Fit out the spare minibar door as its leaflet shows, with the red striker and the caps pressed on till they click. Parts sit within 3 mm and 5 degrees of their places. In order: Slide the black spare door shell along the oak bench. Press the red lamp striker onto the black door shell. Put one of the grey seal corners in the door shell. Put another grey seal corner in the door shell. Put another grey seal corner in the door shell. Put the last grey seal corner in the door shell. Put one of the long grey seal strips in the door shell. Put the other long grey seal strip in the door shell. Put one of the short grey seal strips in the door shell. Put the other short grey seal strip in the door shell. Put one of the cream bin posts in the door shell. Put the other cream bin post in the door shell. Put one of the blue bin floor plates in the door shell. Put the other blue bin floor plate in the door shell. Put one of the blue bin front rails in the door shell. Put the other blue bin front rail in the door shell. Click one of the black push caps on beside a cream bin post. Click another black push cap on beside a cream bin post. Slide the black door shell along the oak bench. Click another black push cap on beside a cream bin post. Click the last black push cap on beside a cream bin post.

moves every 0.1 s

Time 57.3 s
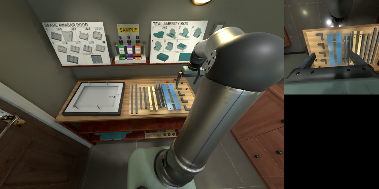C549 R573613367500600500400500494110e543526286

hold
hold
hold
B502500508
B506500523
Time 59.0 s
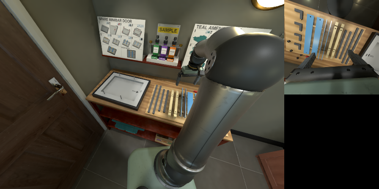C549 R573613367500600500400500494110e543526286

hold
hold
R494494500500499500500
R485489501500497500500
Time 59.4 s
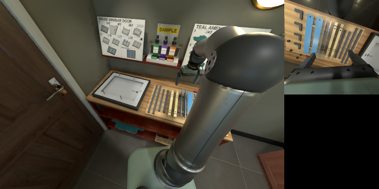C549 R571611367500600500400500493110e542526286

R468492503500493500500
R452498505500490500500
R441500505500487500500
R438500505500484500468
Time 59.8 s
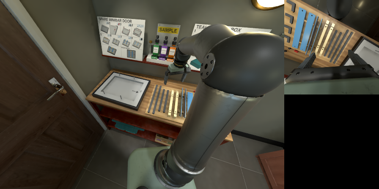C549 R550610369500600500403500476108e539525283

R437500506500483500500
R437500506500482500500
R437500505500481500500
R437500505500480501500
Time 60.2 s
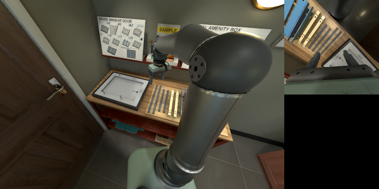C549 R521610371501600500414501449078e534526285

R437500506500480501500
R437500506500481500500
R437502505500481500500
R437504505500481501500
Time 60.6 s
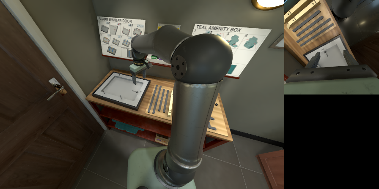C549 R496610374501600500430500428078e528528292

R439509506500482501500
R439515506500483500500
R443524505500485500500
R447532504500487501500
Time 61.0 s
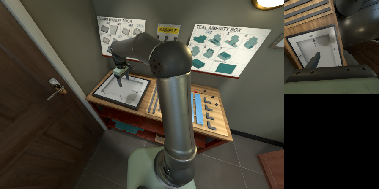C549 R467619376501600499454500411078e518535304

R455541504501489501500
R464548503501492500500
R475550502500495500500
R484548502500497501500
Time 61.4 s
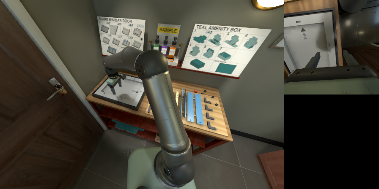C549 R452640377501600499464500407078e508545314

R492541502
R497532501
R499523500
R500515499
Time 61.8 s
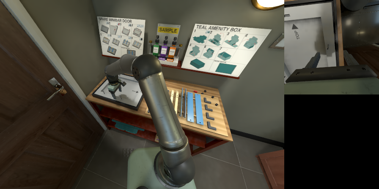C549 R450652378500600499465500407078e504551319

R500506500
R500501500
hold
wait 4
R500509500
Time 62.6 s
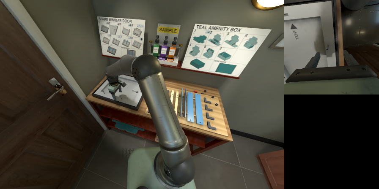C549 R450654378500600500464500407078e504551320

R500519499500499500500
R500526499
R500529500
R500528500501500500500
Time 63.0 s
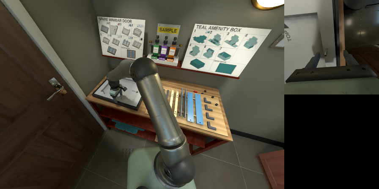C549 R450666377500600500465500406078e502555323

R500524500
R500516500
R500510500
hold
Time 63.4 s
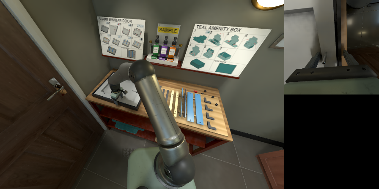C549 R450672377500600500465500406078e500559325

R500501500
R500500500500500500460
R500500500500500500460
R500500500500500500460
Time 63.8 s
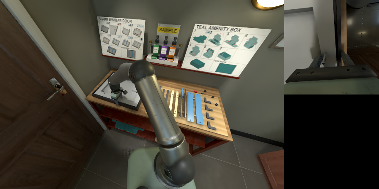C549 R450672377500600500465500406061e500559325

R500500500500500500490
R500500499500500500490
R500500496500500500490
R501500492
R501500486
R501500482
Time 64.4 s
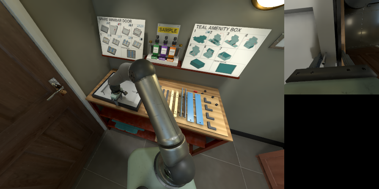C549 R451672375500600501465500406061e500557324

R501500478500499500500
R502500474
R501500471499498499500
R501500470499498499500
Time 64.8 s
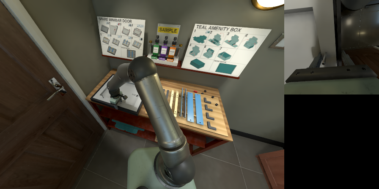C549 R451672364499600501466501406061e500552319

R502501469
R503501469499498499500
R502501471
R502501474499498499500
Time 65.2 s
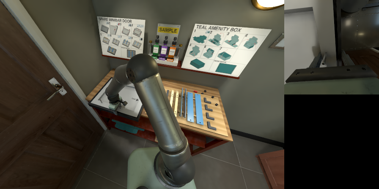C549 R452672351499600501468501405061e501547312

R502501477
R501501480
R501501485
R500501489
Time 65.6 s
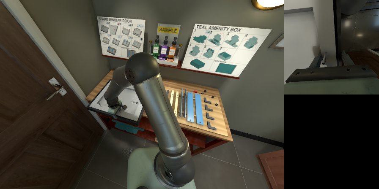C549 R453672343500600500469500405061e500544309

R500501494
hold
hold
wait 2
R500500500500500500516
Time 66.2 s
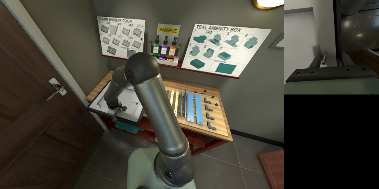C549 R453672342500600500469500405061e500544308

hold
hold
hold
R500498501
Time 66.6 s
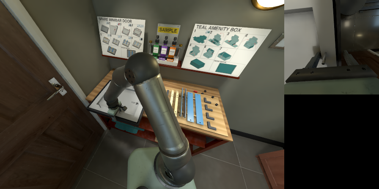C549 R453672341500600500469500405077e500544308

R501488501
R504477502
R519471507501504501500
R537472514501508502500
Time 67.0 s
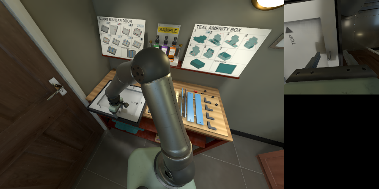C549 R459662344499600501465501406077e506539304

R550478519501511503500
R556486521501513503500
R559491522502515504500
R560494523502516504500
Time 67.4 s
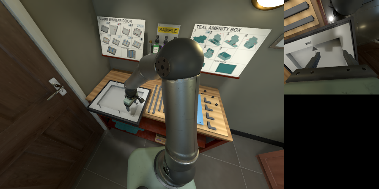C549 R484656353493600505446500416077e521532299

R560496523502517504500
R560498523503518504474
R561499523504519503500
R561499524504519503500
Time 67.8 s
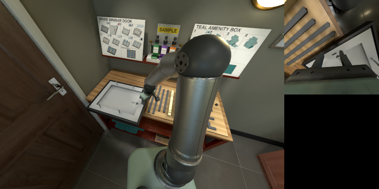C549 R507655362490599511427500432051e532530298

R560499524504519503500
R561500524505520503500
R561500524505520502500
R562500523505520502500
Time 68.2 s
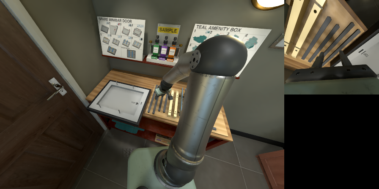C549 R538655374490597522408500460051e541531299

R561500523506520502500
R562499524506520501500
R562499524506520501500
R562500523506520501500
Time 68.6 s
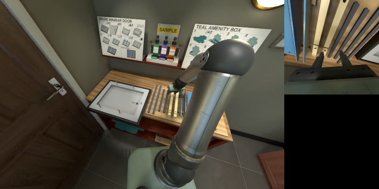C549 R566655385496595532400499491051e551534303

R563500523506519500500
R562500523505519499500
R563500523505518499500
R563501522505517499500
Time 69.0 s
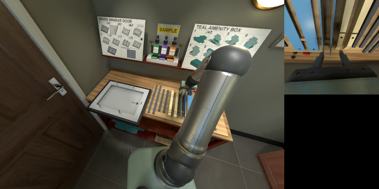C549 R591655394506592538401500516051e559540310

R563502521505517499500
R561504521505516498500
R557507519504514498500
R550510516503511498500
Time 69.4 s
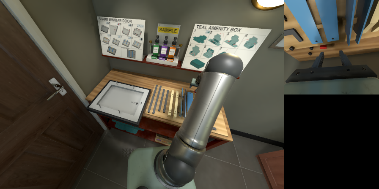C549 R621657403518589542409500541051e568550318

R539513513503508498500
R528515510502506499500
R516514508
R507511507501501499500
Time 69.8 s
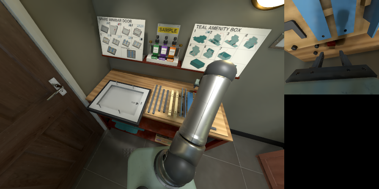C549 R632663408522588542412500547051e574559324

R502506504
hold
R500499500500500500500
hold
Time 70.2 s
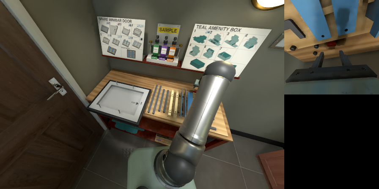C549 R632664408523588542412500548051e574560325

hold
hold
R499509501
R499518502500501500500
R500520501
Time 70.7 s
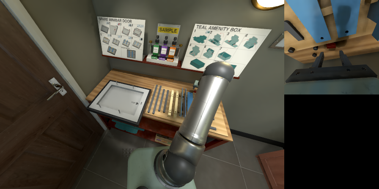C549 R632668409523588542412500548051e575562327

R500516500
R500512500
R499508500500500500487
R500503500
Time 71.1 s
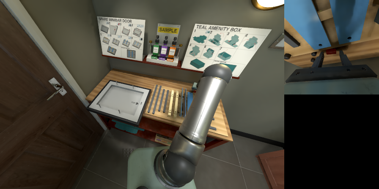C549 R632674409523588542413500548040e576565328

hold
hold
R500500500500500500462
hold
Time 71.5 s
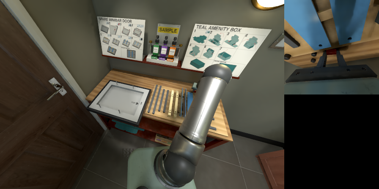C549 R632674409523588542413500549032e576565328

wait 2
R500499500
R500494500
R499488498
R496482492
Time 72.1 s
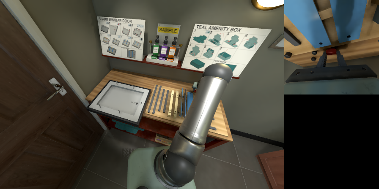C549 R632671408523588542413500549032e575563327

R491479484500501500500
R480474478500503500500
R467472476499506500500
R457475482499510500500
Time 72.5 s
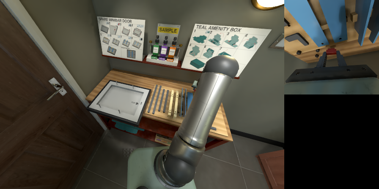C549 R623660400526587541415500553032e566551321

R450479491499514501500
R445484496499517500500
R441488497500519500500e429495502
R440493495500521500500e436498497
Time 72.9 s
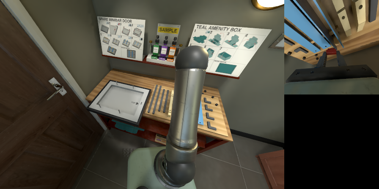C549 R599653397534588534430499572032e537544320

R441496492499521500500e435503496
R441498489499521499500e433508494
R441499485500522499500e434512491
R441499484500522500500
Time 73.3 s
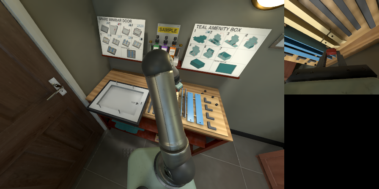C549 R577651392542588523453500588032e509547317

R440500484499521500500
R440501483499521500500
R440501482500521499500
R441501483500520499500
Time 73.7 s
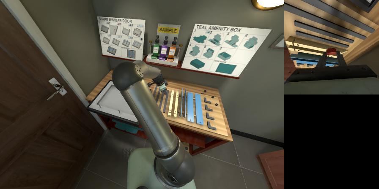C549 R547651384547588506488499599032e487553309

R440502483499519500500
R441504483499518501500
R442506484500517500500
R446509485500514500500
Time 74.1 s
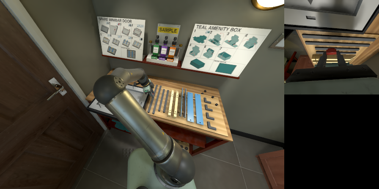C549 R521653376548588493516499599032e473560302

R453511487499511500500
R464512490499509501500
R473514493500506501500
R484514495500504500500
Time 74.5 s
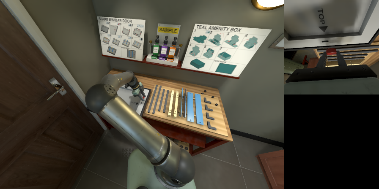C549 R504658372546588486530500595032e467566300

R492512498
R497507500
hold
hold
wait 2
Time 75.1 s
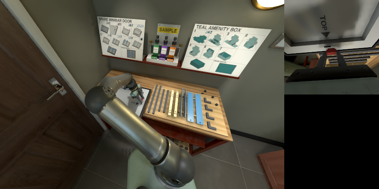C549 R502661371546588485531500595032e465568300

hold
hold
R499502495
R498504491
R497505492
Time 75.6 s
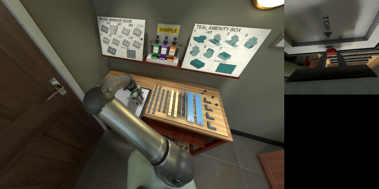C549 R501662369546588485531500595032e465568299

R498505495
R500504498
R500502499
R500502500
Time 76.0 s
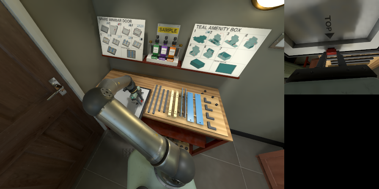C549 R501664368546588485531500595032e464568298

R500503500
R500504500
R500504500
R500505500
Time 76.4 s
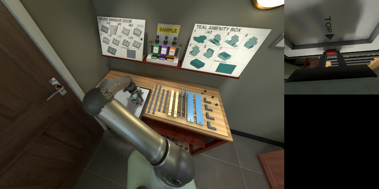C549 R501665368546588485531500595032e464569299

R500506500
R500507500
R500508500
hold
hold
